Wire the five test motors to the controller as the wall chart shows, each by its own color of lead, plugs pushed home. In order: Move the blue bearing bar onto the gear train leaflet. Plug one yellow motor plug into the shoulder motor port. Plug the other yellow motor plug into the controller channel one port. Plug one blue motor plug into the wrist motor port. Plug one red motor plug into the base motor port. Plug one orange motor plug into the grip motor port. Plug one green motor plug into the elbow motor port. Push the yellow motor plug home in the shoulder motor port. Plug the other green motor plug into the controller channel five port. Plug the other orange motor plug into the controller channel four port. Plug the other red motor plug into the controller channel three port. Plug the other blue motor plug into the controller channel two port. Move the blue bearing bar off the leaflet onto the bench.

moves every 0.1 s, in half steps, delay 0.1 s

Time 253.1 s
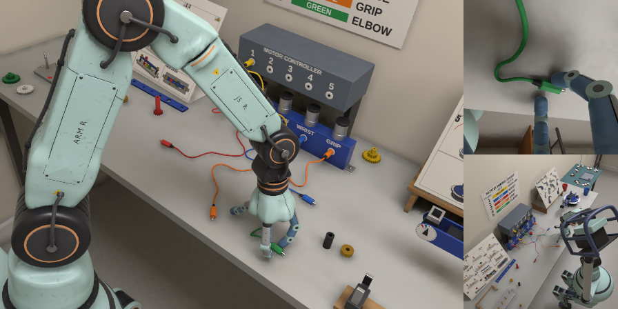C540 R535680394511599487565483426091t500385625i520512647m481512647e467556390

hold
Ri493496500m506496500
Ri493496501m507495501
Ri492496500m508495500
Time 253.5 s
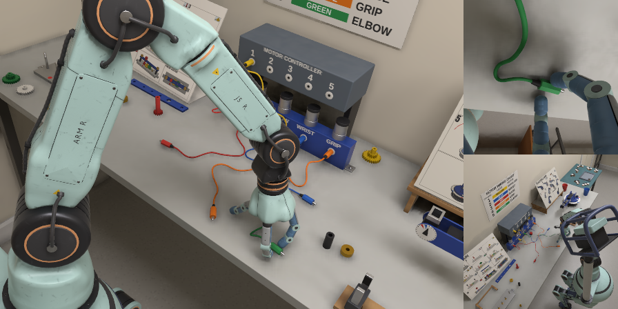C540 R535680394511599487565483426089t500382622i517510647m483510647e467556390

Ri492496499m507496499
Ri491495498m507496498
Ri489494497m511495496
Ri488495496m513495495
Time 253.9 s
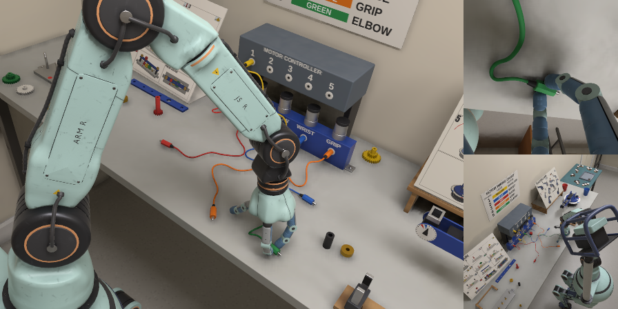C540 R535680394511599487565483426082t500382622i513506648m487506648e467556390

Ri485495494m515496494
Ri482496491m517497493
Ri481498491m519499491
hold
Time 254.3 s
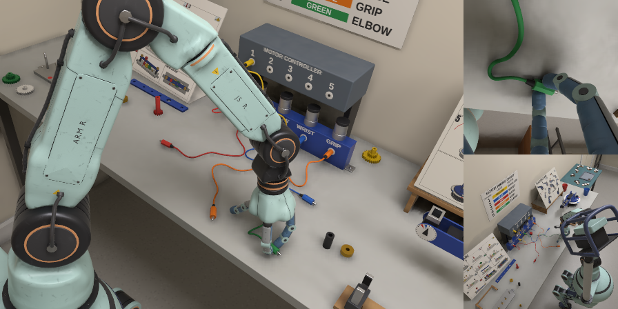C540 R535679393511599487565483426080t500382622i512504649m488504648e467556390

hold
Ri507504499m493504499
hold
Ri507504499m492504499
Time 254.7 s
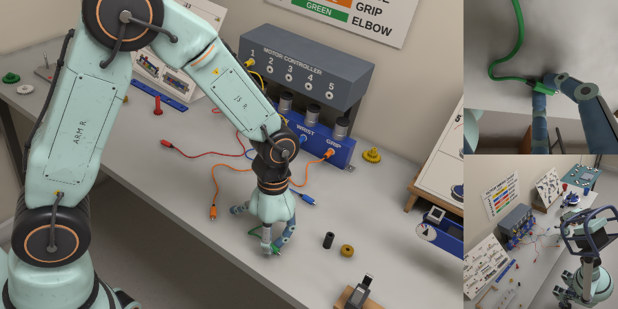C540 R535680394511599487565483426083t500382622i514506648m486506647e467556390

Ri509505500m491505500
Ri508506500m492506500
Ri505505500m495505500
Rm498503500
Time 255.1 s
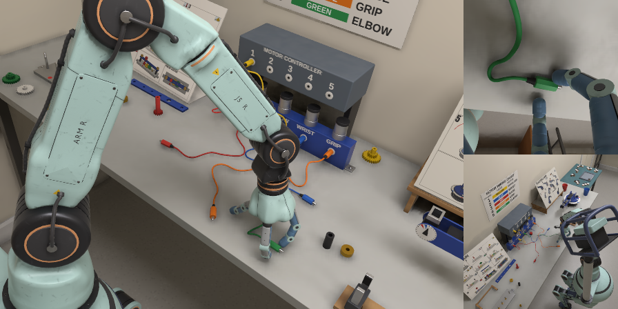C540 R535680394511599487565483426098t500382622i524512647m476512647e467556390

hold
hold
R500486500
R500474500i500500499
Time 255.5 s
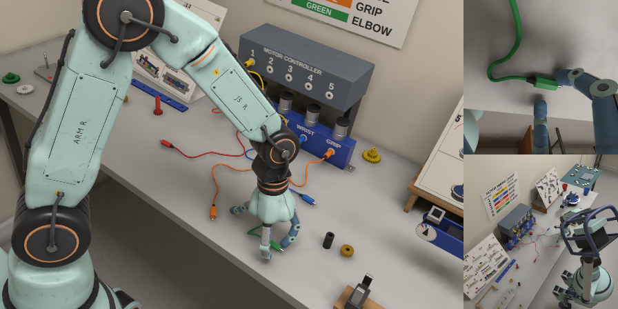C540 R535680394511599487565483426100t500382622i525514647m475514647e467556390

R500468498
R500470500
R500482500
hold
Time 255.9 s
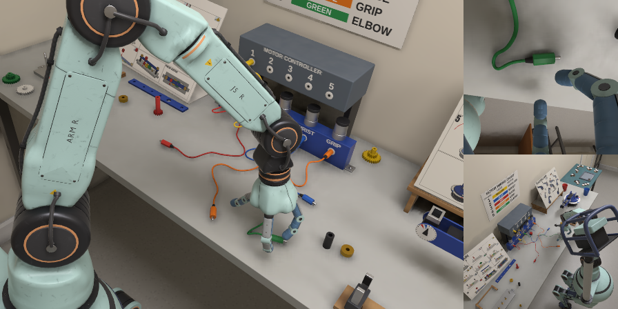C540 R535673394511599488565483426100t500382622i525514646m475514647e463555389

hold
hold
R499500504500490500500
R499502508500480500500
R497502510500472500500
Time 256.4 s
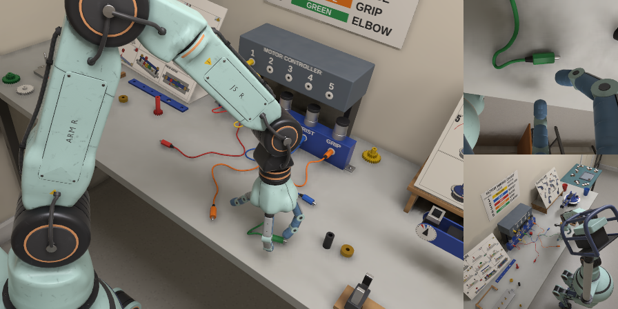C540 R535673394511599488567483428100t500382622i525514646m475514647e462554389

R497502512500462500500
R497502512500456500500
R497504512500452502500
R497506512500452502500
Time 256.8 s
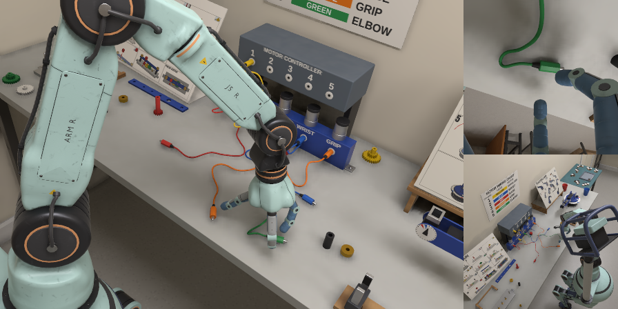C540 R535673396514599491584483448100t500382622i525514646m475514647e461554389

R497508512500458500500
R497514510500472500500
R497522508500486500500
R500526504
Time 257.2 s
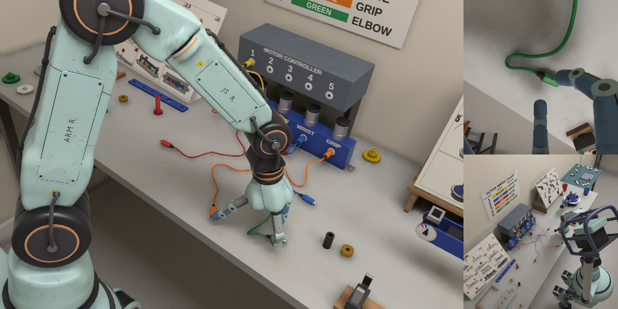C540 R534675399516599496596484476100t500382622i525514646m475514647e461554389

R500522500
R500512500
R500504500
hold
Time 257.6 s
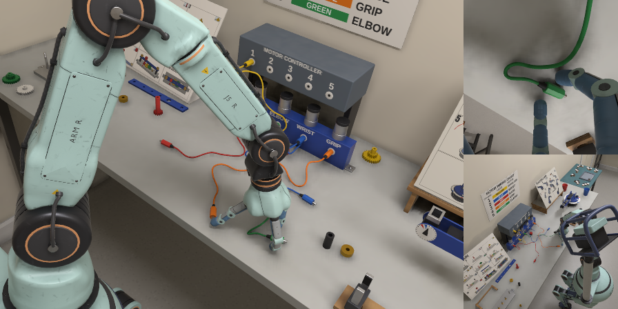C540 R534680400516599496596484478100t500382622i525514646m475514647e464555390

hold
Ri493496502m507496502
hold
Ri493496501m508496501
Ri491495500m510495499
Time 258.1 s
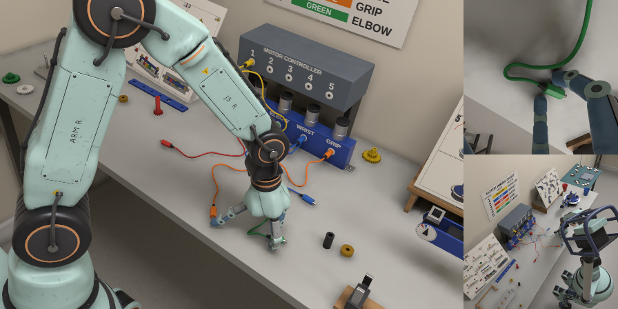C540 R534680400516599496596483477092t500382622i520511648m480511649e464555390

Ri490495498m511495498
Ri491495498m510495497
Ri488494496m508496497
Ri487495496m512495495
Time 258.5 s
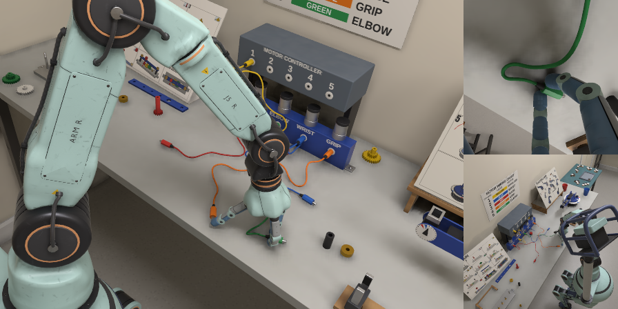C540 R534680400516599496596483477082t500382622i514506648m487506648e464555390

Ri485496494m515495493
Ri482497492m517496492
Ri481498491m519497491
Ri480499491m520499491
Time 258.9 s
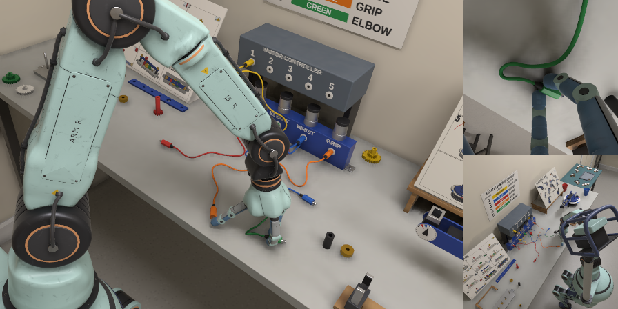C540 R534680400516599496596483477080t500382622i512505649m488504648e464555390

R498500500t500520517i488495485m512496485
R496482500t500548525i488495484
R494462501t500543520m512496486
R490446501t500530507
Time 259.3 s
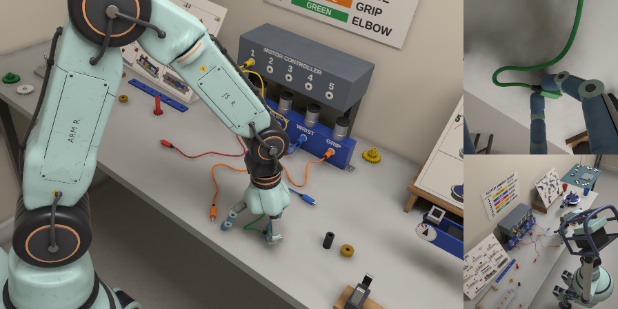C540 R534677400516599496596484478057t500415644i513501641m488502641e462555390

R488438503t500523501
R486434504t500520500
R486440502t500516500m511499493
R490450501t500512500
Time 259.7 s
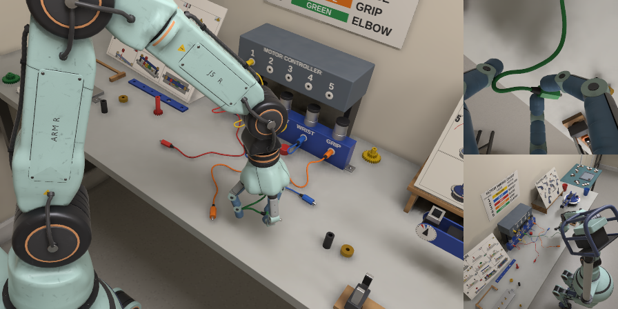C540 R531663400516599496596483478037t500446647i513501639m488502639e452551386

R494462503t500512496
R496474502t500512492i488500493m510499494
R498482500t500512489
R498490500t500514490
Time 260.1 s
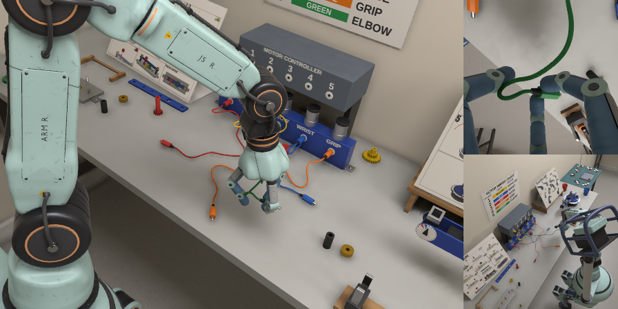C540 R529656401516599496596484478027t500460641i512501639m487502638e446550385

Ri489500494m510499494
Rm510500494
Rt500504498i490500494
Rt500501503
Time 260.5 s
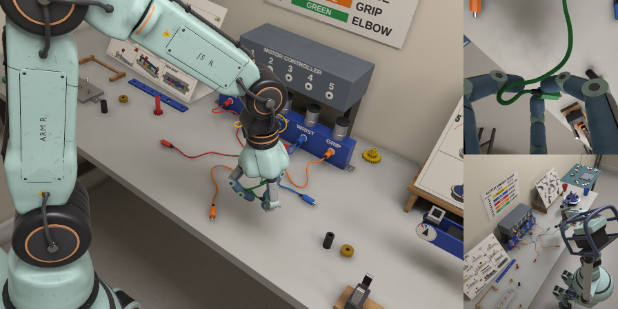C540 R529655401516599496596484478020t500472633i512502638m487503638e445550384

Rt500499505m509499495
Rt500499504
hold
Rt500500501
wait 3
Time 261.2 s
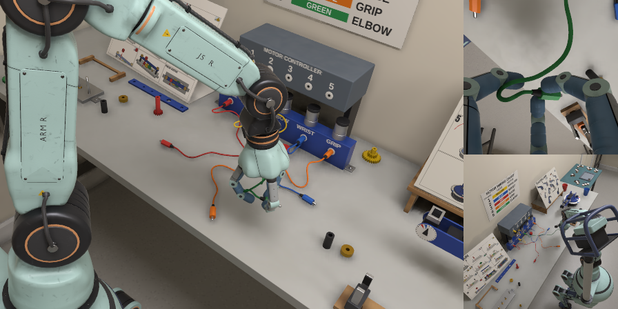C540 R529655401516599496596484478021t500471638i512502638m487503637e445550384

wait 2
R510486515500490496500
R522468532499480490500
R534452548498468482500
R544438563499456478500
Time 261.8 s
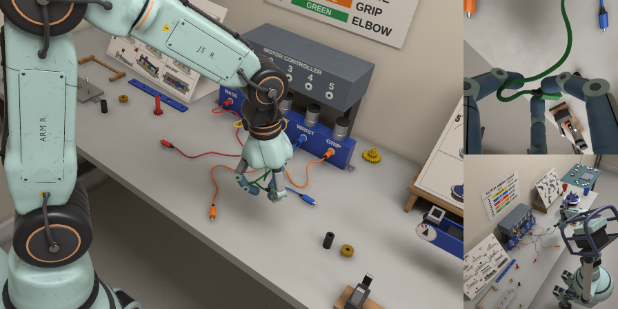C540 R533650405521598497597478488021t500471638i512502638m487503637e444550384

R549430571501452476500
R549428573503450475500
R550436578505448477500
R555444586506446481500
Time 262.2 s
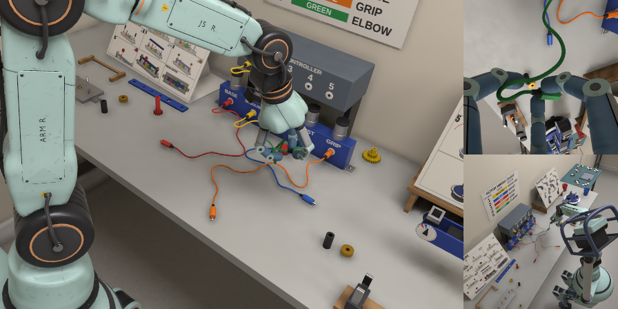C540 R543635422537592509589461523021t500471638i512502638m487503637e443550383

R554460594505448489500
R555470602503448496500
R555478602502448500500
R550482597502452500500
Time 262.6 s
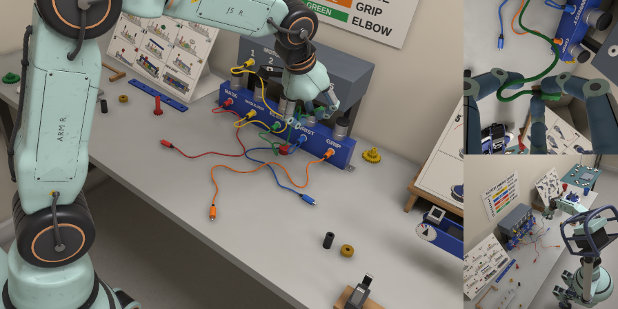C540 R555626443536589526571455554021t500471638i512502638m487503637e453552388

R540488578502462500500
R529492555502472500500
R516496528502486500500
R505498509502496500500
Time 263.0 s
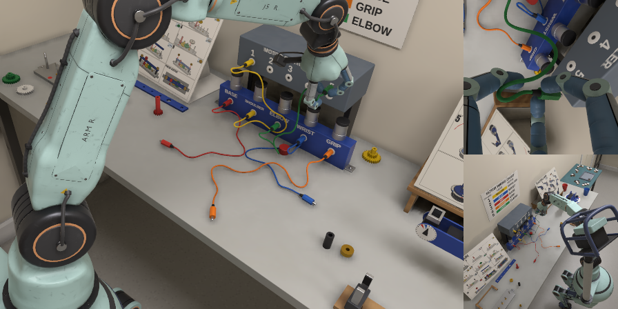C540 R563624458528589535555455570021t500471638i512502638m487503637e467558395

hold
hold
hold
hold
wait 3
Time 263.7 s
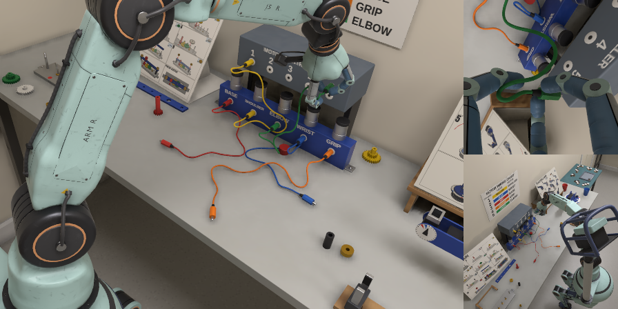C540 R563624459528589536555454570021t500471638i512502638m487503637e468558396

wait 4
R495518505
R491538511498502502500
R490554519498504502500
R493562527498504502500
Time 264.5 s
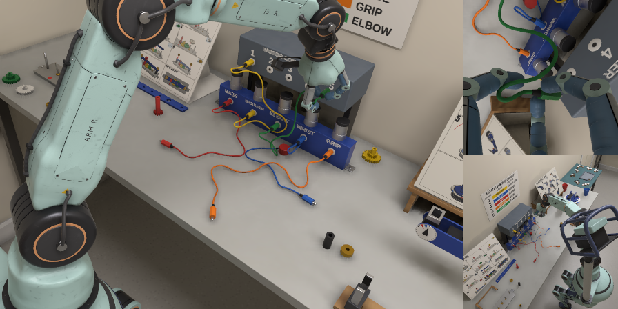C540 R562629461528590535556456570021t500471638i512502638m487503637e468559396

R502548532498504502500
R514526533498504502500
R518512530
R517504524500502502500
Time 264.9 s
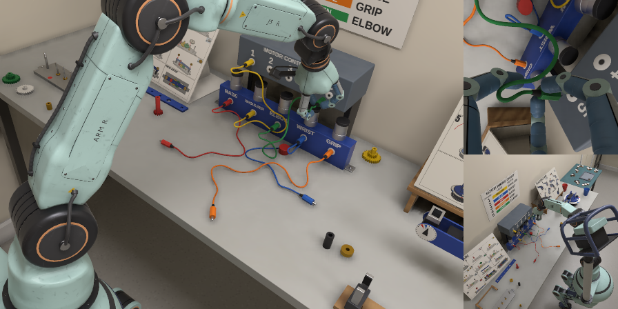C540 R563638467527591533558458569021t500471638i512502638m487503637e473562400

R512500515
hold
R500500500
hold
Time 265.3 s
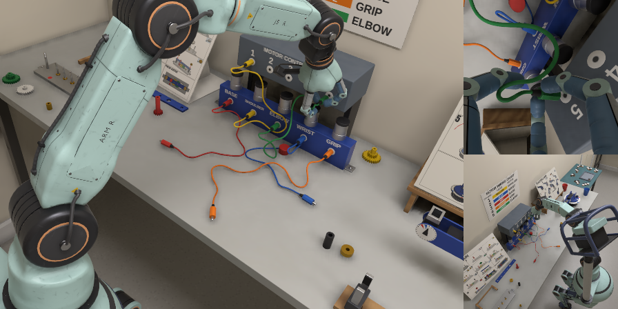C540 R565638470526591533559458569021t500471638i512502638m487503637e476564403

hold
R502500502500500498500
R505502505
R505502507
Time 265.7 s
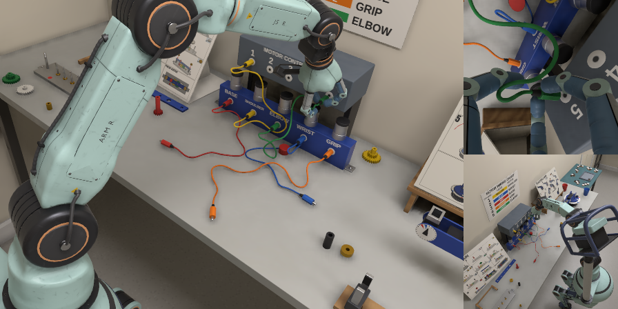C540 R565638470527591533559457569021t500471638i512502638m487503637e476564403

R507500507500498500500
R507500509
R509502511
R510502513
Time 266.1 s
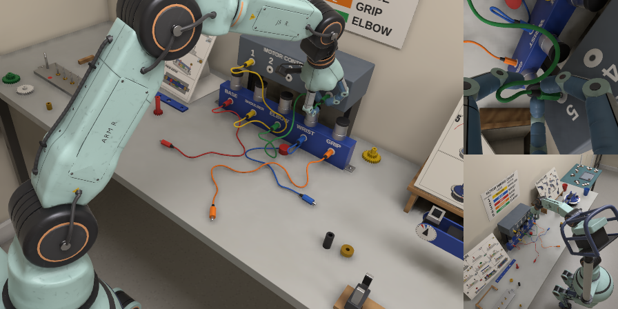C540 R566639472527591533558458569021t500471638i512501637m487502637e477566404

R510500515
R510500513
R510504513
R507502507
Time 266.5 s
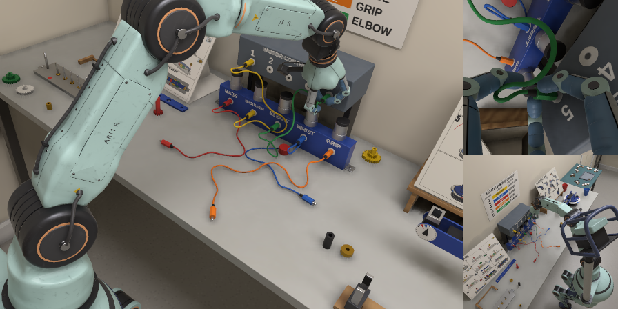C540 R567639474527591533558458569021t500470638i512498636m486499635e479567405

R498502496
R495500493
hold
hold
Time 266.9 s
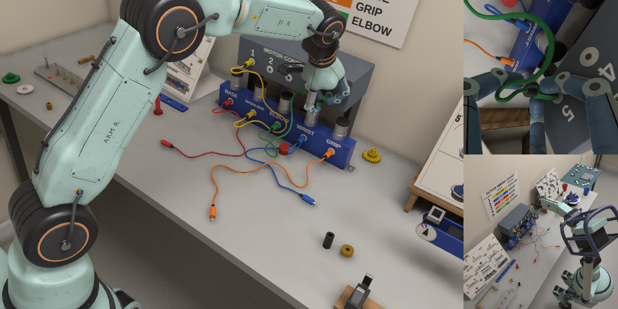C540 R567639473527590533558457569021t500470638i512501637m487502637e478567405

hold
hold
hold
Ri508506500m492505500
Ri510510504m490510504
